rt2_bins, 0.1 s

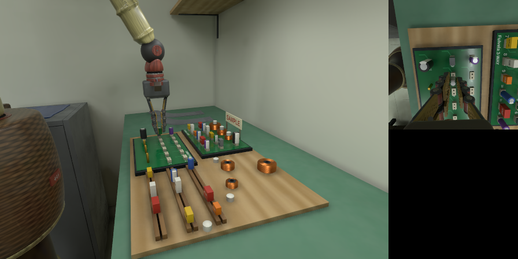R 513 187 84, 0 0 -100, 99 11 0, 14. Camera 511 -604 325, 16 94 -31, 98 -18 -4

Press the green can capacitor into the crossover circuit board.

0 128 128 125 128 128 128 254
